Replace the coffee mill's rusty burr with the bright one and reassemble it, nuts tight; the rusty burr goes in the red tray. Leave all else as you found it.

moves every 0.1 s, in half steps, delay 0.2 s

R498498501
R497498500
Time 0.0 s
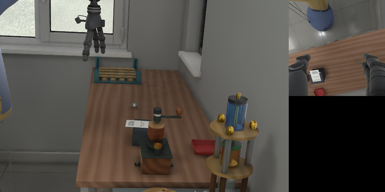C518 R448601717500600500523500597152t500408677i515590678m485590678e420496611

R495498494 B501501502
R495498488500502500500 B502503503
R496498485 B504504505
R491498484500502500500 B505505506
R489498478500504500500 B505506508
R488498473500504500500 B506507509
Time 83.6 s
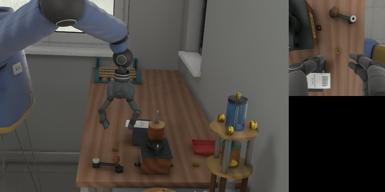C518 R487645631498600500400498508072t500451677i515546678m485546678e446524537

R583450471499520498500
R580454461499518498500
R568456445499518498500e483474504
R559458434499520498500e471458506
R548460433497518497500e476476497
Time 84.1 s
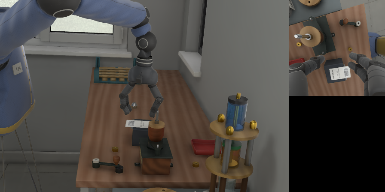C518 R509630622498600501404497527072t500452677i515546678m485546678e443519539

R539476438497516497500e487500488
R528508453499514498500e500516484
R515534471499512498500e510526487
R505554488499510498500e517532489
R500560500499506498500
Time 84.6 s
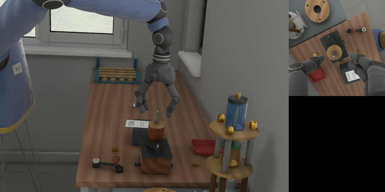C518 R521626606498600501409498542072t500452677i515546678m485546678e440518536

R497546503499504498500
R497528503
R497510503
hold
hold
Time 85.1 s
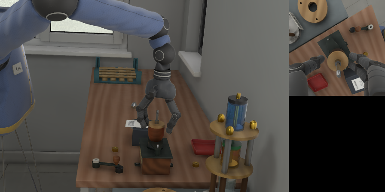C518 R521639605499600500411499546072t500452677i515546678m485546678e444523535

Rt500504500i500496500m500496500
Rt500512500i500488500m500488500
Rt500512500i500488500m500488500
Rt500512500i500488500m500488500
Rt500502499i500499499m500498499
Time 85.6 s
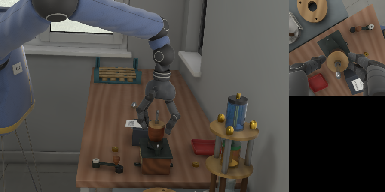C518 R521639605499600500411499546055t500461677i515538678m485538678e444523535

Rt500509497i500493498m500493498
Rt500519494i500486496m500486496
Rt500524492i500482495m500482495
Rt500523493
Rt500524493i500481495m500480495
hold
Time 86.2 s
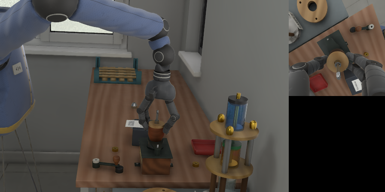C518 R521639605499600500411499546049t500464676i515535678m485535678e444523535

hold
R498486501
R498474501
R498454504
R498432504e484472509
R498410501500502500500e479460512
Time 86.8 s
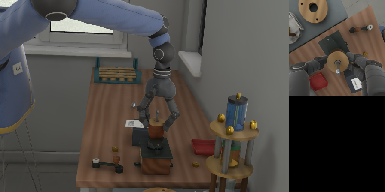C518 R521634605499600501411499546048t500464676i515535677m485535678e442521535

R498398501e479458515
R498394504500502500500e472440529
R501400504e470432539
R506420510498502501500e484450537
R514448517498504501500e504474533
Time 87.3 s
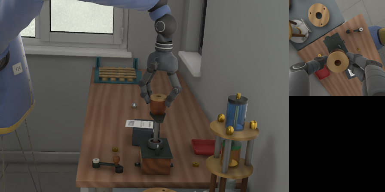C518 R521608605499600501412499547048t500464676i515535677m485535678e434506541

R529486528500506500500e527496532
R542516538499506498500e544510536
R551540548499506498500e560522543
R558550556500508500500e569530547
R558554559500508500500e570534551
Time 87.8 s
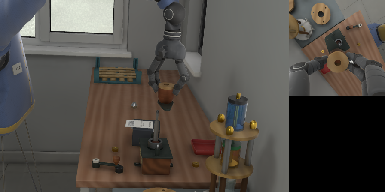C518 R531607613499600500414499552048t500464676i515535677m485535678e442504552

R556556563500508497500
R550556565500508497500
R543556569500508497500
R535558575500508497500
R525560579500508497500
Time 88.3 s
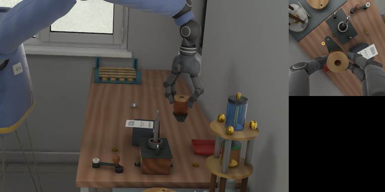C518 R546623631498600500419498558048t500464676i515535677m485535678e460514567

R515560582502510499500
R505558583502510499500
R496556585500508497500
R489556586499508498500
R486554588502508499500
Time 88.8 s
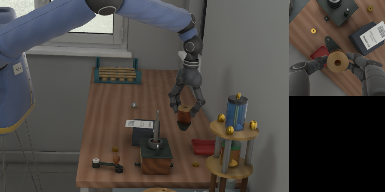C518 R550641653499600500424499565048t500464676i515535677m485535678e473525580

R487554584502508499500
R488554573502506499500
R489552559500506500500e527538538
R492544533e519532523
R496534514502502499500e514528507
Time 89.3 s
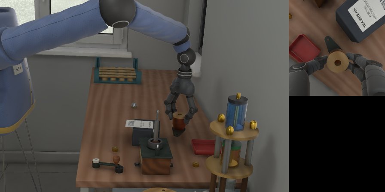C518 R548657674499600500429499571048t500464676i515535677m485535678e482536593

R498524501502502499500
R497514500
R498506501
hold
hold
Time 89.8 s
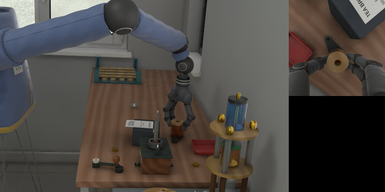C518 R547664675499600501430499571048t500464676i515535677m485535678e484540593

Rt500517496i500485497m500485497
Rt500506499i500495499m500495499
Rt500499500i500501500m500501500
Rt500498500i500503500m500502500
Rt500498500i500504500m500503500
R497496503t500497500i500504500m500504500
R497488503t500491500i500508500m500510500
